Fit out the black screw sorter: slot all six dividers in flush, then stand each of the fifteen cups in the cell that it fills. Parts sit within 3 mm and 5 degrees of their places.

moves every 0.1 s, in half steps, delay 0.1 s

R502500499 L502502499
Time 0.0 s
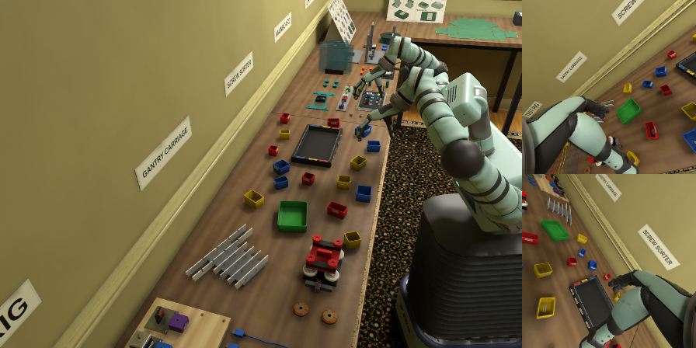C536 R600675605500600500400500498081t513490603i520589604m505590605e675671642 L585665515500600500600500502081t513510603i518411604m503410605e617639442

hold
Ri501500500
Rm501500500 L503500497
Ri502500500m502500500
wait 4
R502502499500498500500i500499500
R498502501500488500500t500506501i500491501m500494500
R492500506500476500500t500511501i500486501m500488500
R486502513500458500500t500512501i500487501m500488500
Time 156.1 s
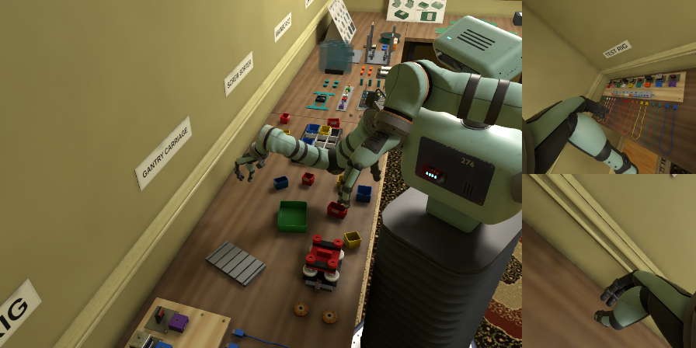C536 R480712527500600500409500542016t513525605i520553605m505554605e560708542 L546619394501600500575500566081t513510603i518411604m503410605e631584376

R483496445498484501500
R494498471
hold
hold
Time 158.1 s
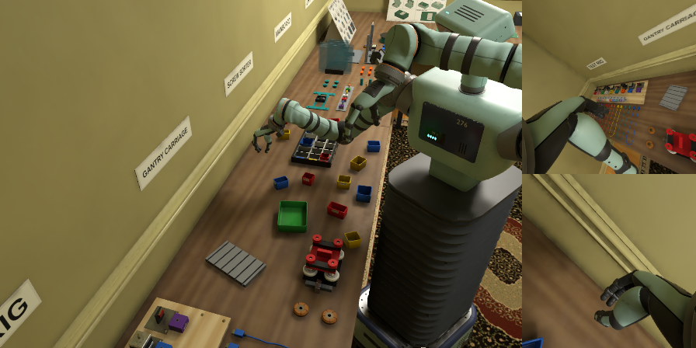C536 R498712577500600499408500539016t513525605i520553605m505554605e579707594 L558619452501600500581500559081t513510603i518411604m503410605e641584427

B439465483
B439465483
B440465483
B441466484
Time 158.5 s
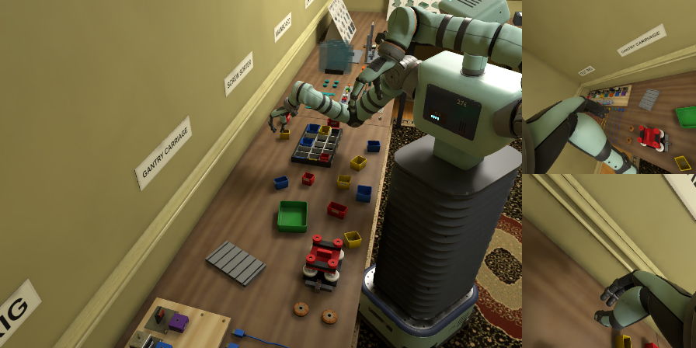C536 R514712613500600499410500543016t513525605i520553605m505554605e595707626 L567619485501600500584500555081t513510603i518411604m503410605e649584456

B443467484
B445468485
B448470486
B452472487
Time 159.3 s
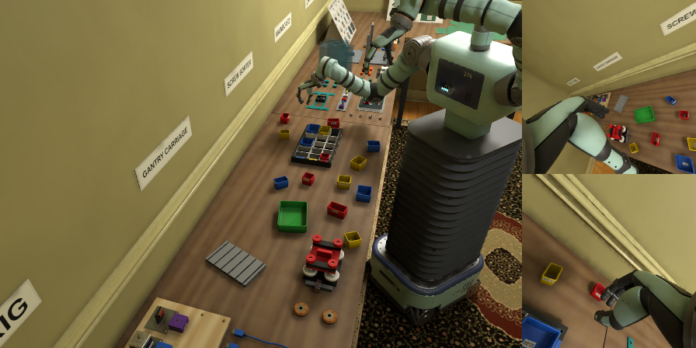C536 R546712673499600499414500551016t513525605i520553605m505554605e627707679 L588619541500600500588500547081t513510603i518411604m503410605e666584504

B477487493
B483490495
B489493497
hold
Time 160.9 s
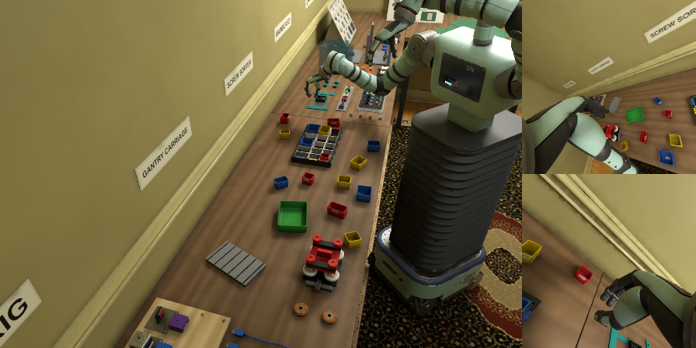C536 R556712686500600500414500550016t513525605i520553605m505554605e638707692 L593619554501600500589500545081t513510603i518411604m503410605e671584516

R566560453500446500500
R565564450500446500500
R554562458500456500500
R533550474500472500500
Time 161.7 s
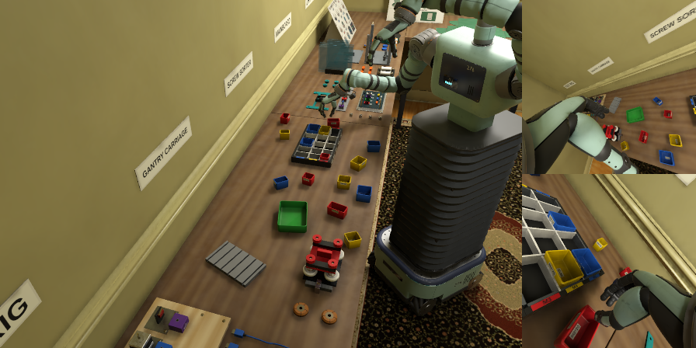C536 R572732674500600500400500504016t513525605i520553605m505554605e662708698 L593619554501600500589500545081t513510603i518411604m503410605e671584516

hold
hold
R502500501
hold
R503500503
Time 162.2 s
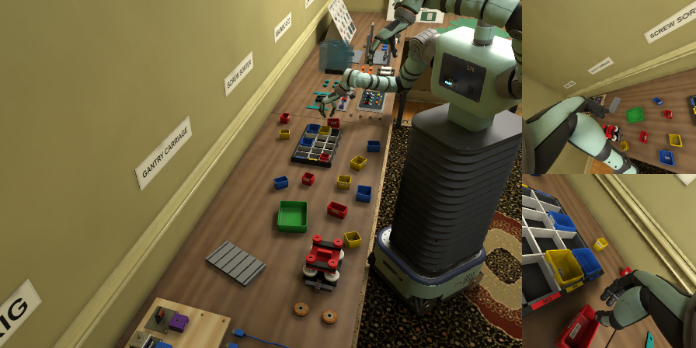C536 R572732674500600500400500504016t513525605i520553605m505554605e662708698 L593619554500600500589500545081t513510603i518411604m503410605e671584516

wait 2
R502500499
hold
R502504499
R502512499
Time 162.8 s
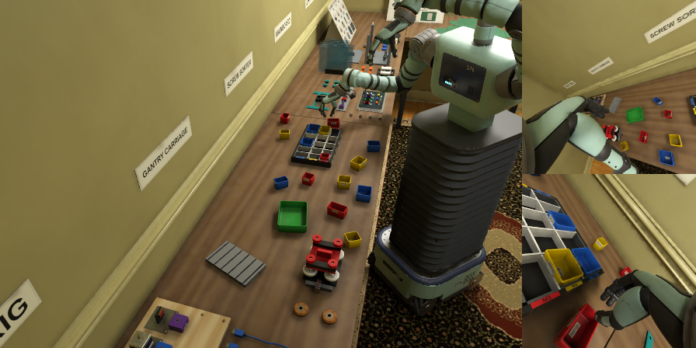C536 R572731674500600500400500504016t513525605i520553605m505554605e663708698 L593619554500600500589500545081t513510603i518411604m503410605e671584516

R502520499500502500500
R503528497
R505528497500502500500t500505500i500495500m500496500
R505522497
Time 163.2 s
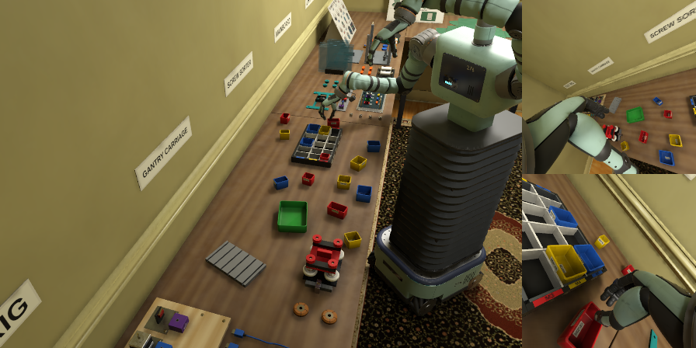C536 R572736674500600500400500505016t513525605i520553605m505554605e664709697 L593619554501600500589500545081t513510603i518411604m503410605e671584516

R502516499502502501500t500505500i500495500m500496500
Rt500505500i500494500m500496500
R502502499500500500500t500505500i500494500m500496500
R502500499t500505500i500494500m500496500
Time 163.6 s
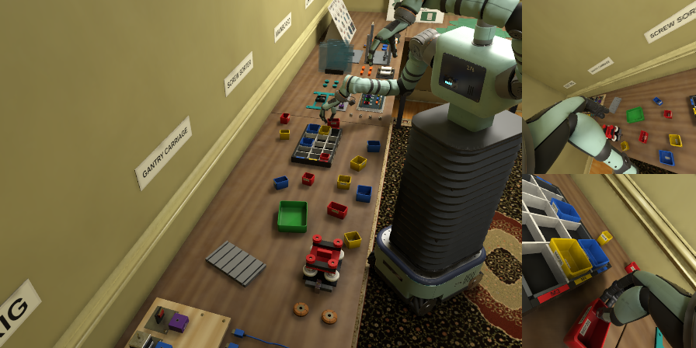C536 R573739674500600500400500506005t513531605i520548606m505550605e665710696 L593619554500600500589500545081t513510603i518411604m503410605e671584516

Rt500502500i500498499m500495500
Rt500500499m500495500
R502498499t500505499i499496499m500500499
R502494499t501510497i499495499m500499499
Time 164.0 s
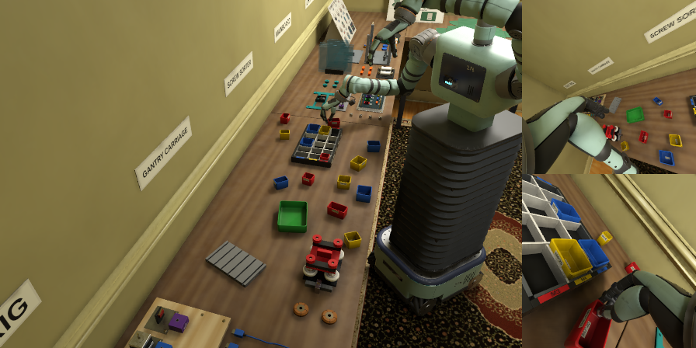C536 R573739674500600500400500506001t513532605i520544606m505545606e665710696 L593619554500600500589500545081t513510603i518411604m503410605e671584516

R502486501t501514496i498493498m500498498
R502468501t501514495i498493497m500495497
R502444499
R503436490500494500500t502512495
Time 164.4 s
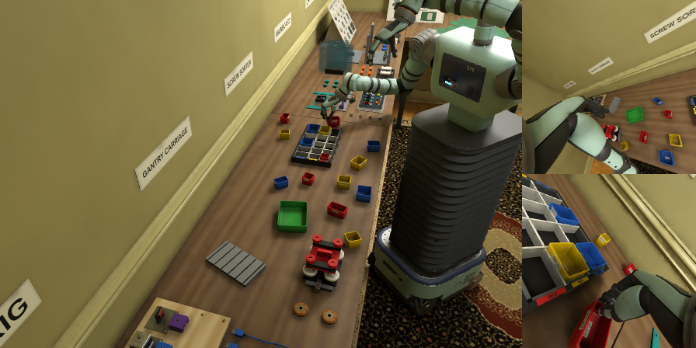C536 R573735674500600500400500506000t512534605i520543606m505546605e664709697 L593619554501600500589500545081t513510603i518411604m503410605e671584516

R500446477500484500500
R500464458500468500500
R498482437500452500500
R496492422500440500500
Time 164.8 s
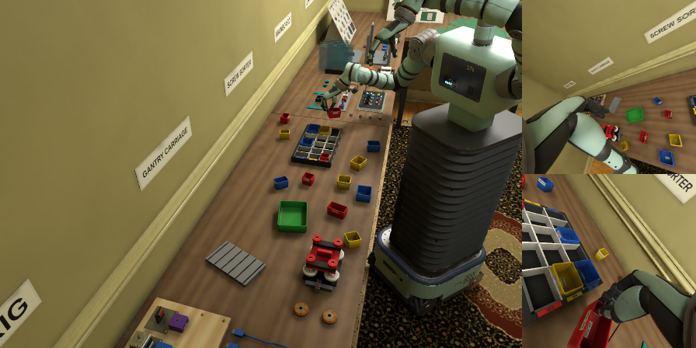C536 R572723669500600500400500493000t512534605i520543606m506546605e658706700 L593619554500600500589500545081t513510603i518411604m503410605e671584516

R497498412498432499500e449488502
R497500410498428499500e443492494
R497500412498430499500
R496500413498434499500
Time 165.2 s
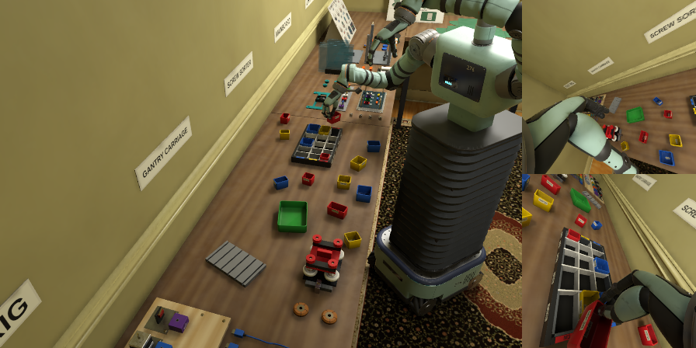C536 R571722650500600501416501446000t512534604i520543606m506546605e647704701 L593619554500600500589500545081t513510603i518411604m503410605e671584516

R498500416498434501500
R498504422498440501500e439496467
R498514435498450499500e449502462
R499520454500464500500
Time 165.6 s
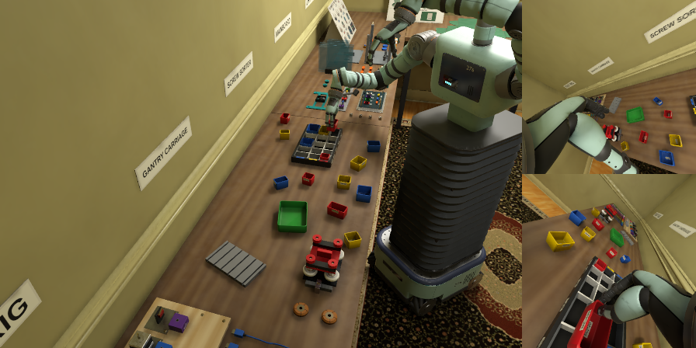C536 R570722632500600500451500413000t512534604i520543606m506546605e633702697 L593619554500600500589500545081t513510603i518411604m503410605e671584516

R500520477
R502514492498496499500
R504506499498498499500
hold
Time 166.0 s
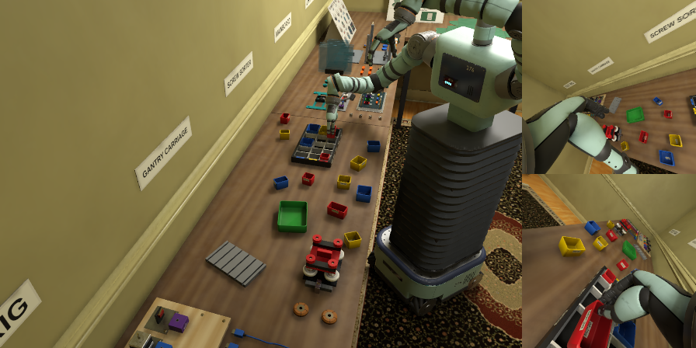C536 R570726626500600500466500406000t512534604i520543606m506546605e630703692 L593619554501600500589500545081t513510603i518411604m503410605e671584516

hold
hold
hold
R501504496502508499500
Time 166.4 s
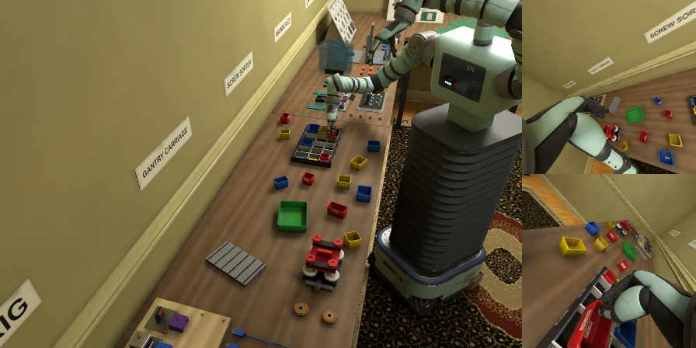C536 R570726626500600500466500406000t512534604i520543606m506546605e630703692 L593619554501600500589500545081t513510603i518411604m503410605e671584516

R499506496504514495500
R499508496504516495500t503513496
R501510496504516495500
R503514497503510497500
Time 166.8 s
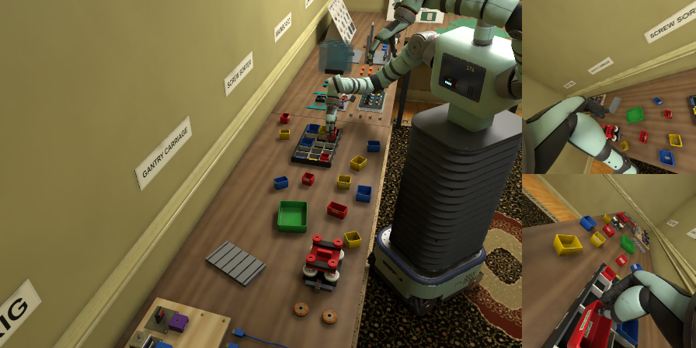C536 R569727625504600502457503410000t513534605i520543606m506546605e629703692 L593619554500600500589500545081t513510603i518411604m503410605e671584516

R502518499
R502516501
R502514499
R502514499
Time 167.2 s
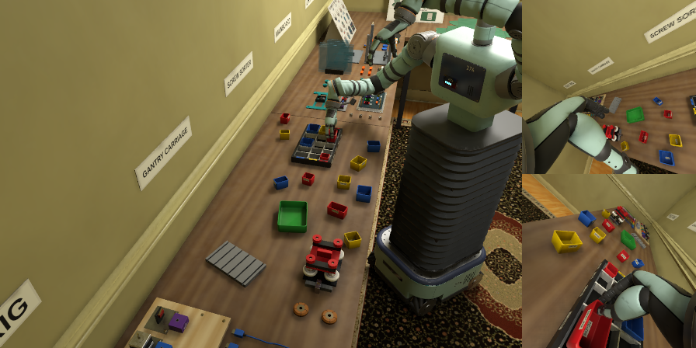C536 R569731625505600503455505411000t513534605i520544606m506546605e630704691 L593619554501600500589500545081t513510603i518411604m503410605e671584516

R502512501
R502508501e502506492
R502506499
hold
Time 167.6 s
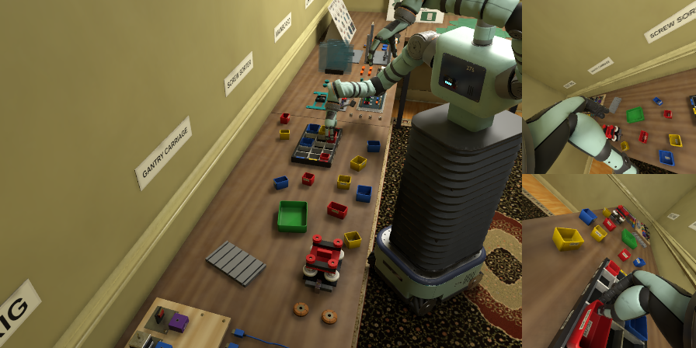C536 R569733625505600503455505411000t513534605i520544606m506546605e631706690 L593619554501600500589500545081t513510603i518411604m503410605e671584516

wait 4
R502500499
hold
hold
R502504499
R502508499
R504516499
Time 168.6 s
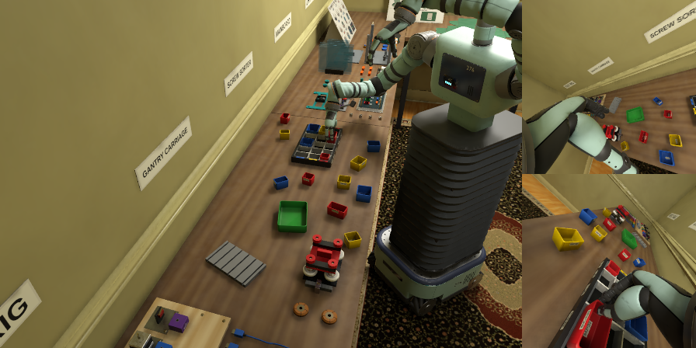C536 R569733625505600503455505411000t513534605i520544606m506546605e631706689 L593619554501600500589500545081t513510603i518411604m503410605e671584516

R504520499t502510497i499496499m499496499
R502516501t501503499i500499499m500499499
R502510501t500499500i500500499m500501500
R502506499t500499500i500501500
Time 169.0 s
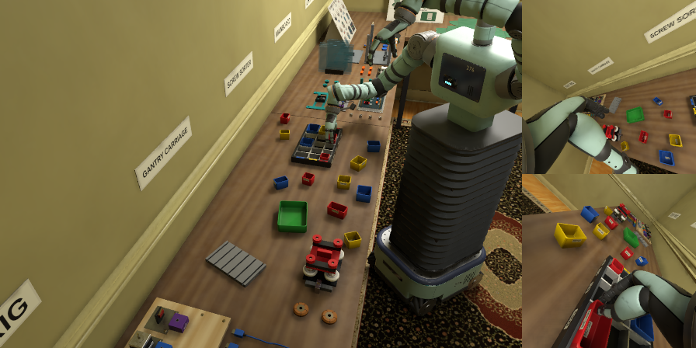C536 R569736625505600503455505411000t513533605i521544606m505547605e633707689 L593619554501600500589500545081t513510603i518411604m503410605e671584516

Rt500498500i500502500m500502500
Rt500498500i500502500m500502500
Rt500494500i499507500m500506500
R502500501t500493499i499508500m500506500
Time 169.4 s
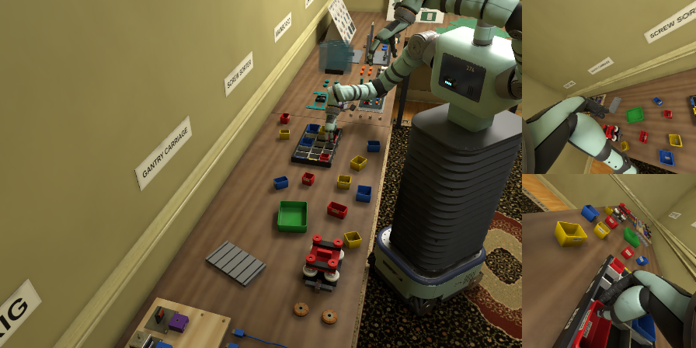C536 R569737625505600503455505411004t512531605i521546606m506548605e633707688 L593619554500600500589500545081t513510603i518411604m503410605e671584516

Rt500495499m500504500
R502492499
R502482499
R502466492
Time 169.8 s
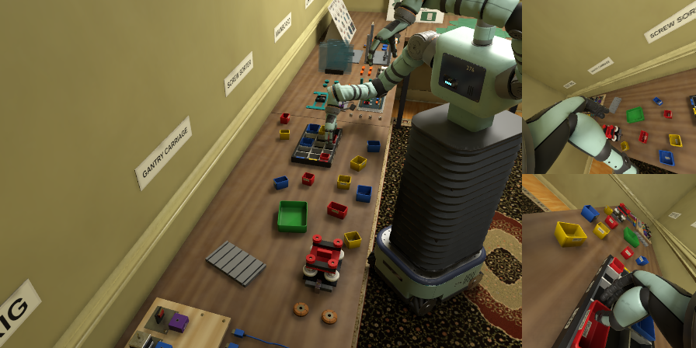C536 R569736625505600503455505411016t512525604i520553606m506554605e633707689 L593619554501600500589500545081t513510603i518411604m503410605e671584516

R503450482
R504456457500496500500e464490481
R504474428498494501500e461502455
R505490406498494501500e462508439
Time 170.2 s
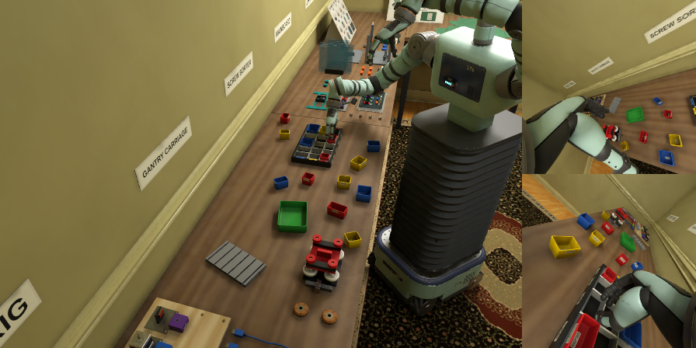C536 R570727620505600503456505411016t513525604i520554606m506554605e627704688 L593619555500600500589500545081t513510603i518411604m503410605e671584516

R506498393499492502500e462510424
R507500385499492504500e465510415
R509502378497492503500e469506407
R508502379497490503500e471500406
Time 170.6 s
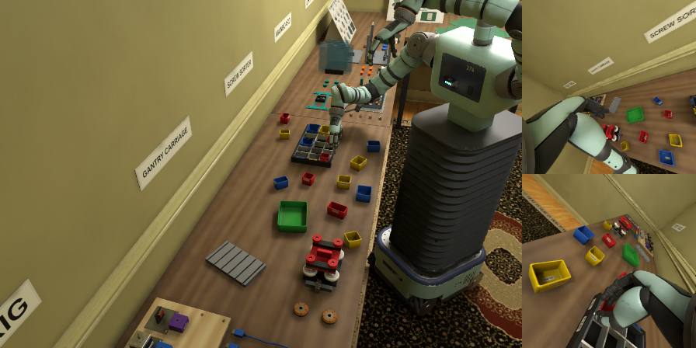C536 R570726597503600502461503408017t513525604i520554606m506554605e619707672 L593619554501600500589500545081t513510603i518411604m503410605e671584516

R507502385497490503500e477494408
R506504387497492503500e481490409
R507504390497492503500e483486409
R508510402497494503500
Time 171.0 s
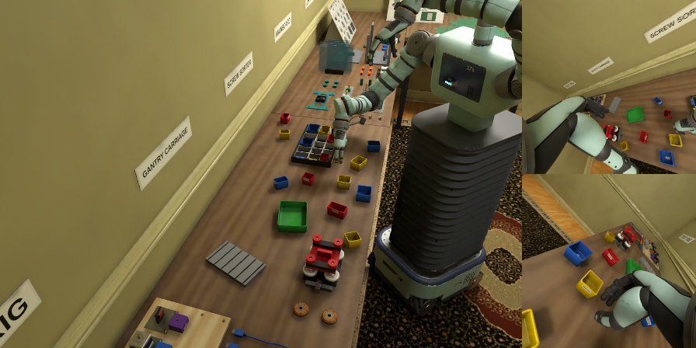C536 R571727571502600501467502406017t513525604i520554606m506554605e614706652 L593619554500600500589500545081t513510603i518411604m503410605e671584516

R505518420498494501500
R503522449499496502500
R502522478
R503514497498500501500
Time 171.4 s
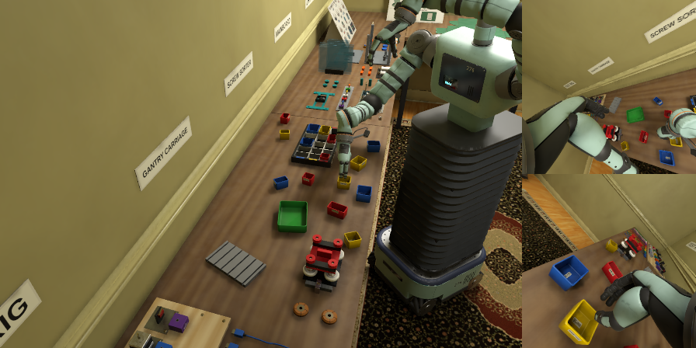C536 R572730554500600501471501404017t513525604i520554606m506554605e612703638 L593619554500600500589500545081t513510603i518411604m503410605e671584516

R501506502
hold
R502502501
hold
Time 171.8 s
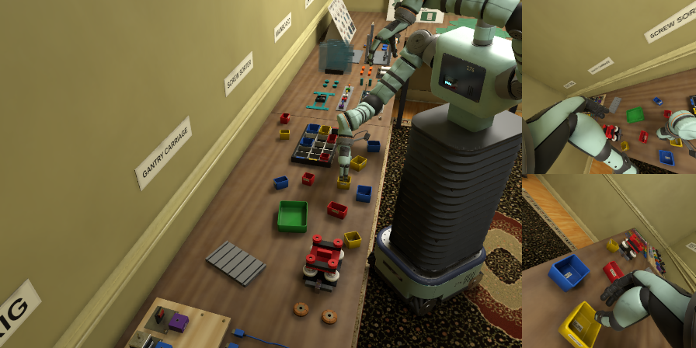C536 R572731553500600500471500404017t513525604i520554606m506554605e613703637 L593619554500600500589500545081t513510603i518411604m503410605e671584516

hold
hold
R501502502
hold
hold
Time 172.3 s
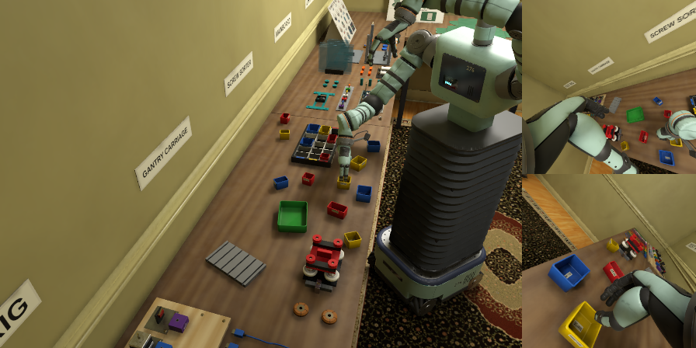C536 R572732553500600500471500404017t513525604i520554606m506554605e613703637 L593619554500600500589500545081t513510603i518411604m503410605e671584516

R502508501
R502516501
R504524501
R504528501t500502500i500496500m500498500
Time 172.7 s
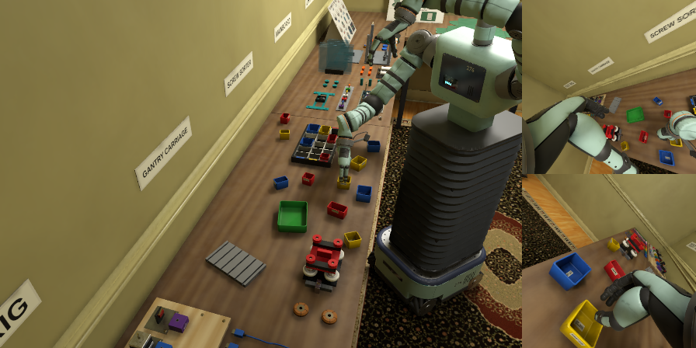C536 R572733553500600500471500404017t513525604i520554606m506554605e613704638 L593619554500600500589500545081t513510603i518411604m503410605e671584516

R502526501t500504500i500494500m500495500
R502520499
Rt500504500i500494499m500495500
R502504501t500504500i500494499m500495500
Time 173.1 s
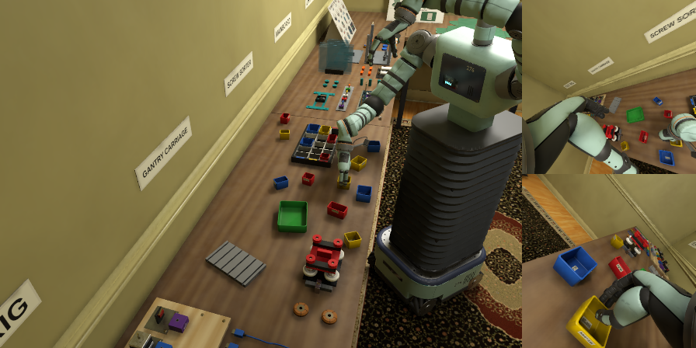C536 R572738553500600500471500404009t513528604i520549606m506550605e615705638 L593619554500600500589500545081t513510603i518411604m503410605e671584516

Ri500495500m500495500
Rt500504500i500496500m500495500
R502500501t500501500i500500499m500499500
Rt501504499i499498499m499499499
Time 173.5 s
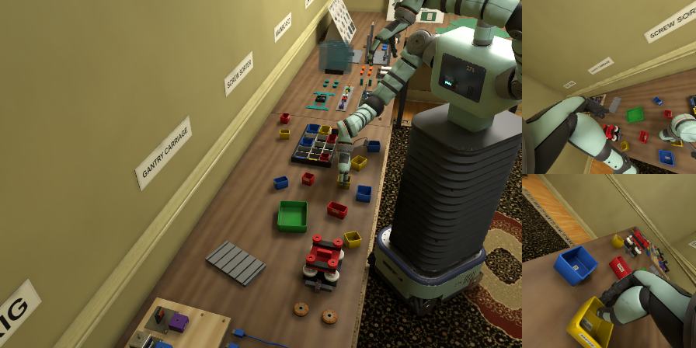C536 R572739553500600500471500404001t513531604i520544606m506545605e615705638 L593619554500600500589500545081t513510603i518411604m503410605e671584516

R502498501t501509497i499497499m499497498
R502490501t501510496i499495498m499496497
R502478501
R502456501t501510497i498494498m500495498
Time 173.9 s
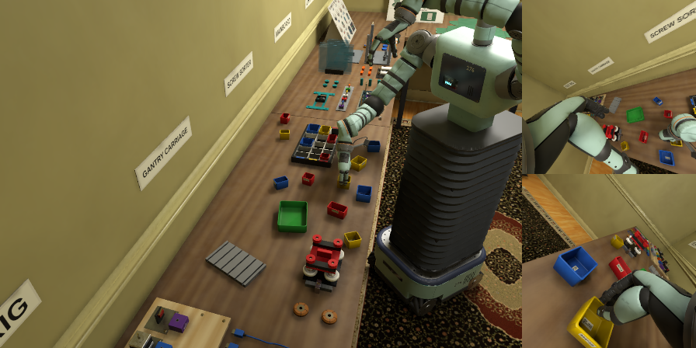C536 R572738553500600500471500404000t513532604i520544605m505544605e615705638 L593619554500600500589500545081t513510603i518411604m503410605e671584516

R501438504500498500500
R499440518500488500500
R496454536500476500500
R492472562500460500500
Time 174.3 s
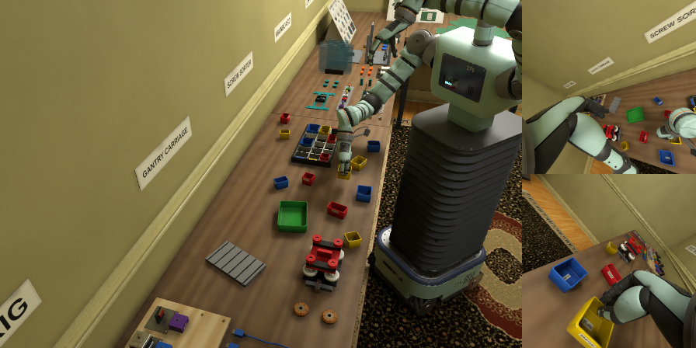C536 R572726555500600500475500403000t513532604i519543605m505544605e611702639 L593619554500600500589500545081t513510603i518411604m503410605e671584516

R488488582501446498500e475484549
R485498594501438498500e477480550
R485500600500434500500e475474549
R485500606500430500500e471470548
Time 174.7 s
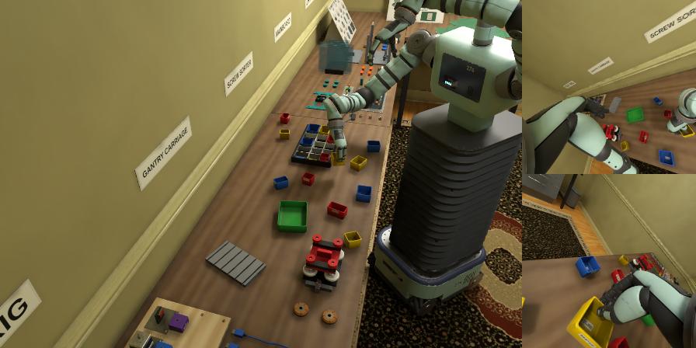C536 R569722571500600500512500401000t513532604i519543605m505544605e606699650 L593619554500600500589500545081t513510603i518411604m503410605e671584516

R483500608502428499500e469464543
R484500604502430499500e468460537
R485500602501434498500e472458531
R485502600501434498500
